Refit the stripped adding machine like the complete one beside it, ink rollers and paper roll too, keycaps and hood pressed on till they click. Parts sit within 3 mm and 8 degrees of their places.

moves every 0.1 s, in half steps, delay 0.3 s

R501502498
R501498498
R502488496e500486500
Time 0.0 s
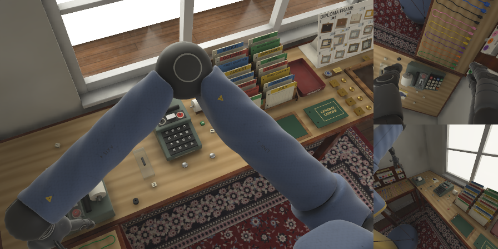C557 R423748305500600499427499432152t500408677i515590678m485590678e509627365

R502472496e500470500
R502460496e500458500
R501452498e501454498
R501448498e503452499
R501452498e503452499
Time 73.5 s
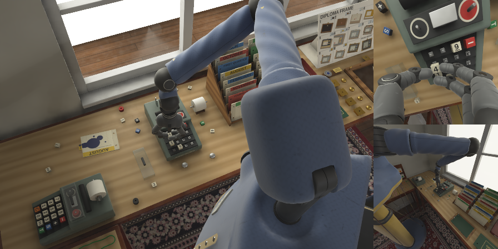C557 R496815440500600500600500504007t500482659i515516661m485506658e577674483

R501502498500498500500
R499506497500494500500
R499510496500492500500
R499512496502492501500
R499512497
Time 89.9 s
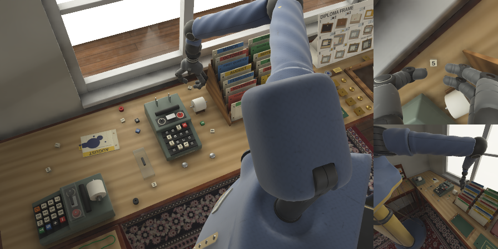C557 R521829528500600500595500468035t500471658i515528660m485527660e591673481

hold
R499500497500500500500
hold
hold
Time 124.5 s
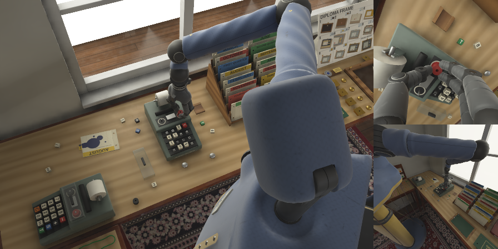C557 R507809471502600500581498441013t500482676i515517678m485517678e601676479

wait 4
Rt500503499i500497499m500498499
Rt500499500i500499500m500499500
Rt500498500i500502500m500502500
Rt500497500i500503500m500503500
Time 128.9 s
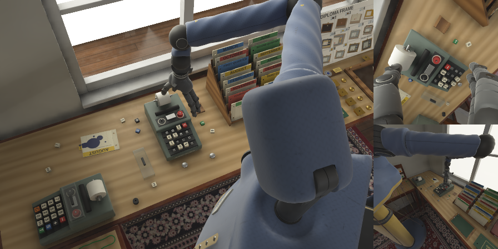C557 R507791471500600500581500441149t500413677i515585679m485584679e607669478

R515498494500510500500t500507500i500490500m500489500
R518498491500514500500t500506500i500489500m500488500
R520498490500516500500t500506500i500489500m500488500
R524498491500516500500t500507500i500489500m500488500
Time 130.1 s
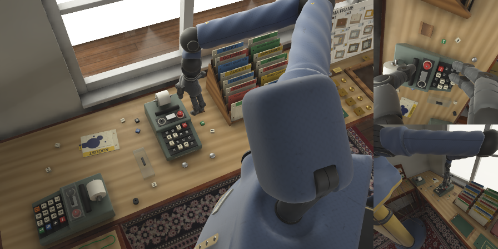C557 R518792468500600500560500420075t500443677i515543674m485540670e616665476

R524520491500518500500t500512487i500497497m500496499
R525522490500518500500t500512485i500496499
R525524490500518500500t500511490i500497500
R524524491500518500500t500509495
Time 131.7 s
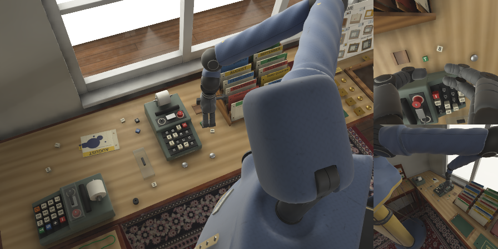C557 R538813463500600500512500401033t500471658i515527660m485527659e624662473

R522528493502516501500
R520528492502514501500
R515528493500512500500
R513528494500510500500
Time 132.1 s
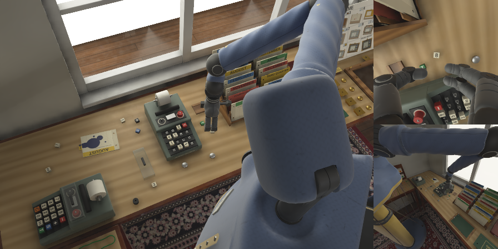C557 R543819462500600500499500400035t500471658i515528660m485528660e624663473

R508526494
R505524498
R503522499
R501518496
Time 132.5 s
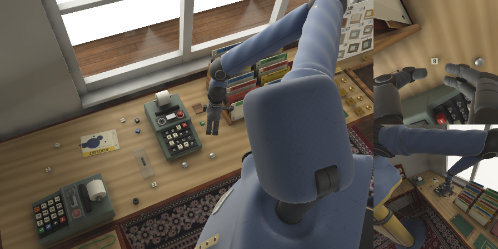C557 R545825461500600500492500400035t500471658i515528660m485528660e623665473

R501514496
R501510496
hold
hold
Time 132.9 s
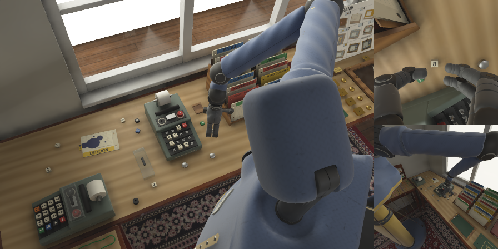C557 R546829461500600500492500400035t500471658i515528660m485528660e622667474

hold
hold
R501500498500502500500
hold
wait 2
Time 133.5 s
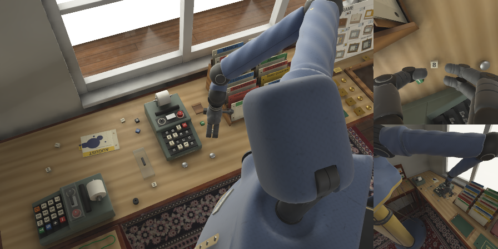C557 R546829461500600500491500400035t500471658i515528660m485528660e621667474

R501516498t500505500i500495500m500495500
R502530501
R504534501m500495500
R503526499t500503500i500495500m500495500
R501516496m500495500
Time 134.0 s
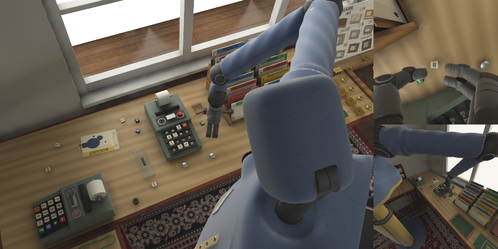C557 R546833461500600500491500400028t500474658i515524660m485525660e620669474

Rt500503500i500495500m500495500
Rt500503500i500495500m500495500
Rt500504500i500495500m500495500
Rt500504500i500495500m500495500
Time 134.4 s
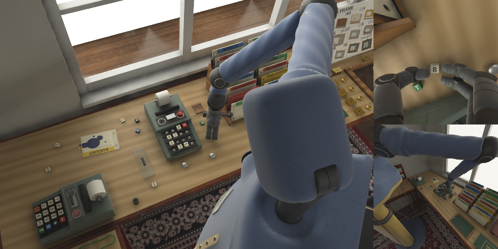C557 R546836462500600500491500400020t500477659i515520660m485520660e619671474

Rt500504500i500495500m500495500
Rt500499500i500500501m500495500
R501500498i500500499m500495500
Rm500495500
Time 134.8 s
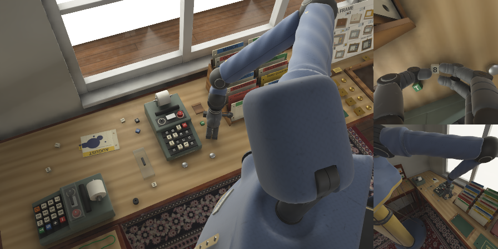C557 R546836462500600500491500400011t500481659i515515661m485513660e619671474

Rt500503499i500498499m500500499
Rt500505498i500496499m500500499
R501500498t500501499i500501500m500500501
Rt500503499i500498499m500498500
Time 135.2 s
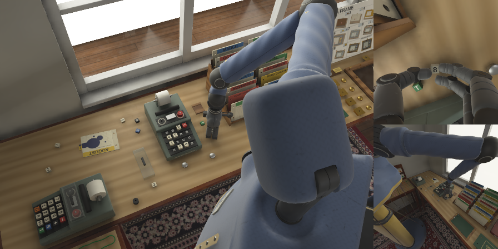C557 R546836462500600500491500400009t500480659i515515660m485508660e619671474

Rt500504498i500496498m500497499
hold
Rm500498499
hold
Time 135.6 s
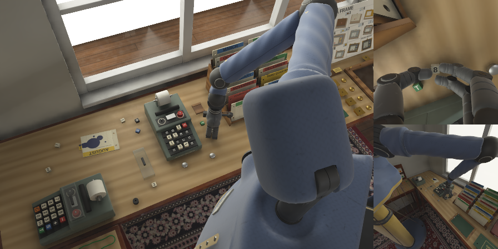C557 R546836462500600500491500400008t500482659i515515660m485508660e619671474

R501502498
hold
hold
hold
R501492496
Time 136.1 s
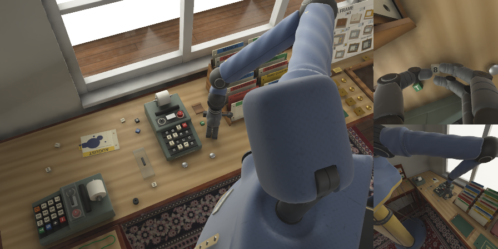C557 R546836462500600500491500400006t500482659i515515660m485506659e619671474

R501480496
R499462496500498500500
R496448492500492500500
R486436485500480500500
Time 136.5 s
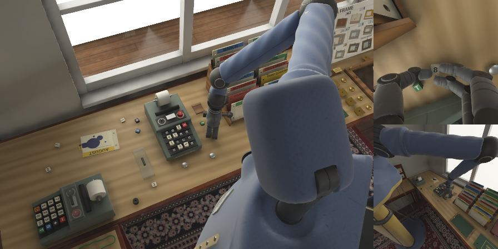C557 R546835462500600500491500400006t500482659i515516660m485506658e620670474

R475432474498466499500
R460436463498444499500
R446442456498426499500
R434450454496412499500
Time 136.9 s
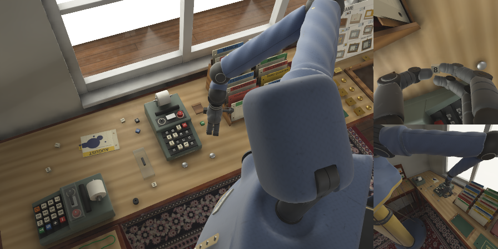C557 R544823460500600500501500400006t500482658i515516660m485506658e623664473

R427458460497406497500e454526518
R420470468497402497500e433530521
R412476474497392497500t500504499i500494497m500499500
R402482483498384495500
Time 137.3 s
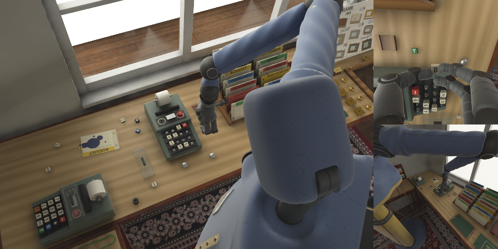C557 R532812451501600498553498415006t500482658i515516660m485506658e618668475

R408492496499396496500
R422502505501412496500
R432510508501424498500
R448518509501442498500
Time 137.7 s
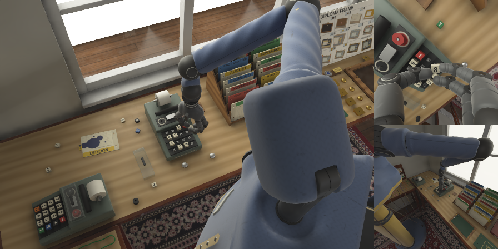C557 R515807447505600498596495473006t500482659i515516660m485505658e599677479

R466522507501460498500
R482522504502478501500
R491518501502492501500
R499510497
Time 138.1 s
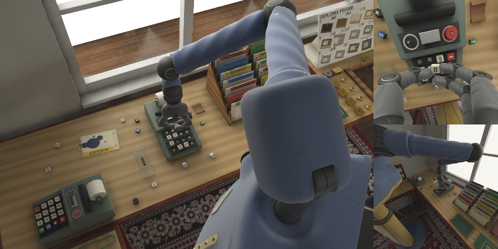C557 R501810450507600501597493523006t500482659i515516660m485505658e587683481

hold
R501502498
hold
hold
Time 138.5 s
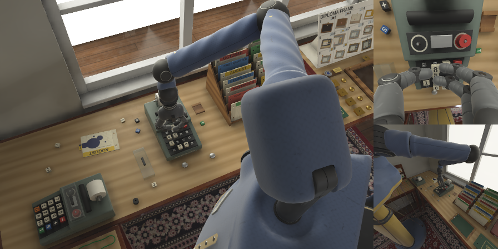C557 R499813450507600502595492530006t500482659i515516660m485505658e585684481

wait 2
R501502496
R501504496
R499508496
R499512497
R501514498
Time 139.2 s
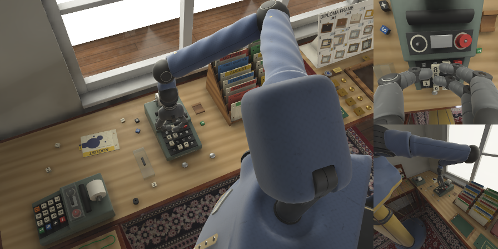C557 R499814450507600502595493529006t500482659i515516660m485505658e585684480

R501512498
R501510496
R501508496
hold
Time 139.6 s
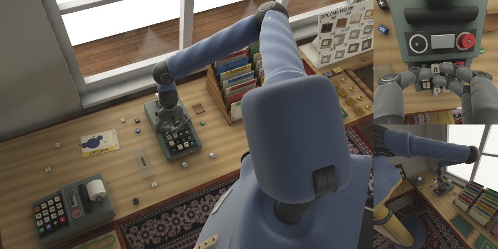C557 R499816450507600502595493529006t500482659i515516660m485505658e584686480

R501504498
R501502498
hold
hold
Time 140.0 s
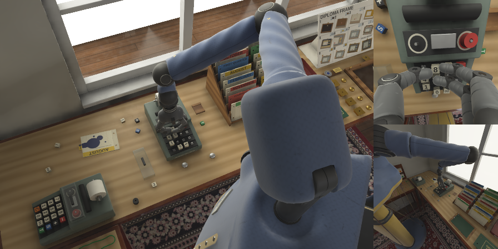C557 R499818450507600502595492529006t500482659i515516660m485505658e584686480

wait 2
Rt500502499i500497499
Rt500499500i500499500
Rt500498500i500502500m500502500
Rt500497500i500503500m500503500
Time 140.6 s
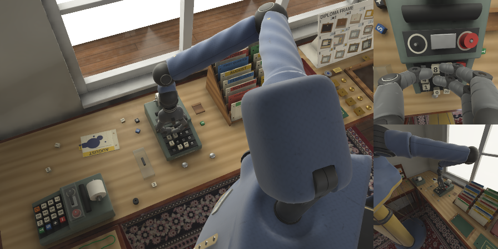C557 R499818450507600502595493529006t500482659i515516660m485505658e584686480

Rt500496500i500505500m500505500
Rt500490500i500510500m500517501
Rt500490500i500510499m500520501
Rt500494499i500507499m500516501
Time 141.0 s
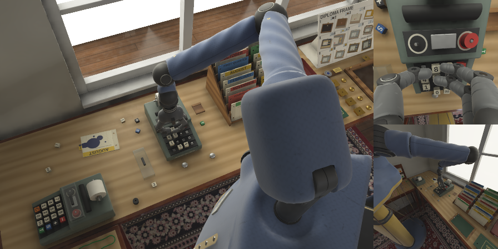C557 R499818450507600502595493529011t500479659i515519661m485507658e584686480

Ri500503500
hold
hold
hold
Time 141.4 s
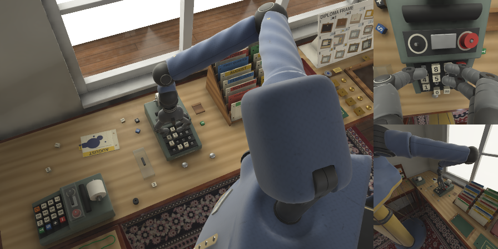C557 R499818450507600502595493529034t500470659i515528660m485527660e584686480

R499492497500498500500
R497480497
R487464495500496500500e496480505
R470454494500494500500
R445454494500490500500
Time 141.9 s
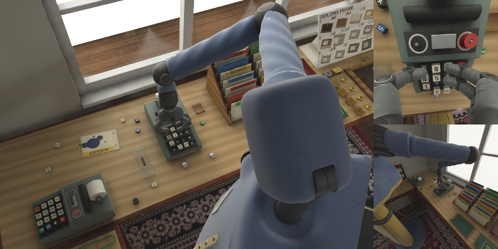C557 R499816450507600502595493530035t500470658i515528660m485527660e584686480

R420464491500484500500
R398480490499478502500
R381494488499476502500
R374504486499474502500
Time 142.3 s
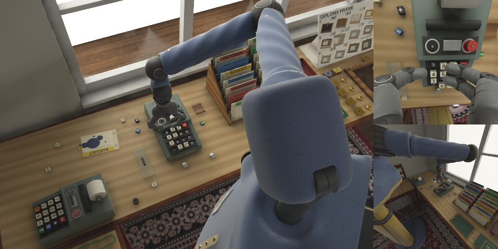C557 R485806449506600502592494539035t500470658i515528660m485528660e576684481

R372512483501474503500e386520486
R372516485501474503500
R372522485501474503500
R372526485499474502500
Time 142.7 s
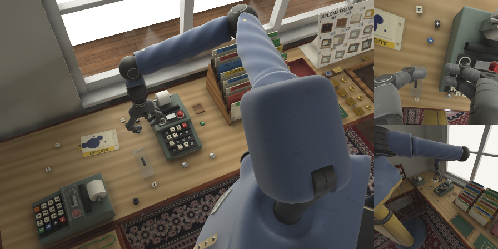C557 R458807447504600502583495556035t500470658i515528660m485528660e553690479

R371530487499474504500e389518466
R372532485501472504500e383494464
R374534486501472504500e382492457
R371532487501474504500e385504447
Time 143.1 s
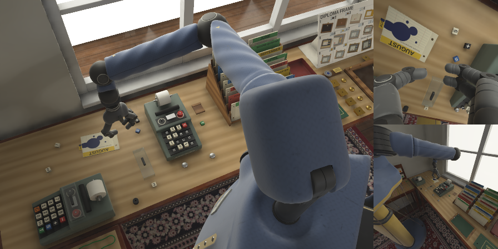C557 R434812444504600501572496569035t500470658i515528660m485528660e528695473

R371536487501474504500e388512440
R371534487501474504500e385516430
R371534487499474502500
R376532486499474502500
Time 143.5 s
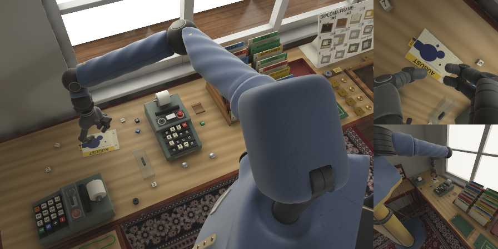C557 R403821442502600501555498584035t500470658i515528660m485528660e503695461

R382530486501476504500
R398526490501480504500
R419522491501482503500
R445516494501488503500e433500424
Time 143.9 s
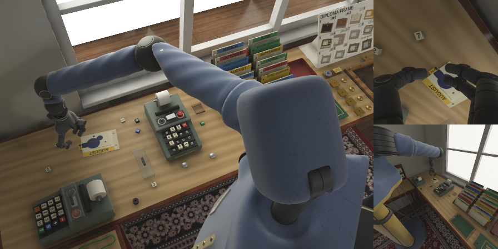C557 R379826440502600499540500591035t500470658i515528660m485528660e478698442

R468512495503494503500e458494451
R487506502503496503500e478496473
R496502499501498503500
hold
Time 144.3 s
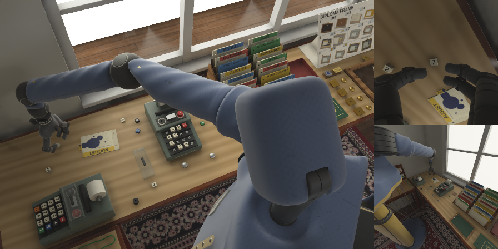C557 R366830438501600499532500595035t500470658i515528660m485528660e464698427

hold
hold
hold
hold
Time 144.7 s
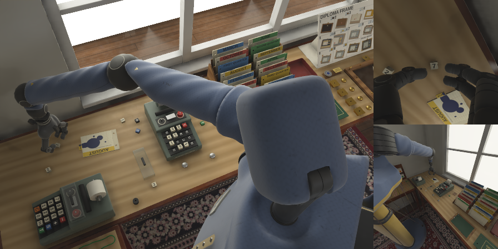C557 R365830438500600500531500595035t500470658i515528660m485528660e463698426

hold
hold
hold
R505500498
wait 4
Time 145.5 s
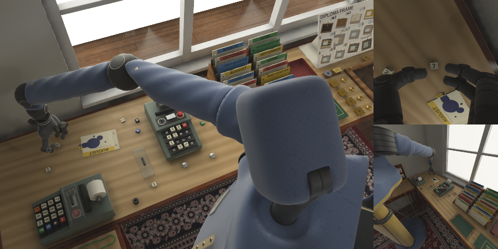C557 R366830439500600500531500595035t500470658i515528660m485528660e464698427

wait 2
R502512494t500506500i500495500m500495500e482506479
R503526492e478508471
R501530492t500505500i500495500e477510469
R501522496t500503500i500495500m500495500e481508474
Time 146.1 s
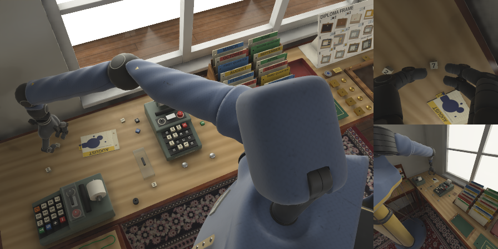C557 R366831438500600500531500595033t500472658i515527660m485527660e463698426

R501512496i500495500e485502482
R503504499t500502500i500495500m500495500e488500487
Rt500503500i500495500m500495500e489502488
Rt500504500i500495500m500495500
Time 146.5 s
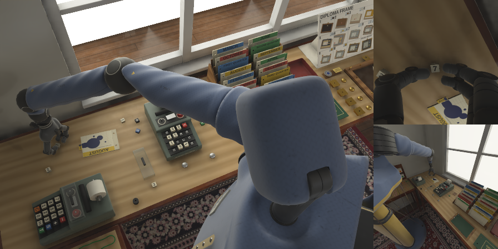C557 R365836438500600500531500595021t500477659i515520660m485520660e461699423

Rt500504500i500495500m500495500
Rt500504500i500495500m500495500
Rt500499500i500499500m500495501
Rm500495500
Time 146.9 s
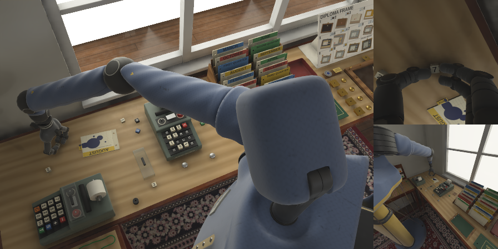C557 R365836438500600500531500595012t500481659i515515660m485515660e461699423

Ri500500499m500495500
Rt500503499i500498499m500500499
Rt500505498i500497499m500500499
hold
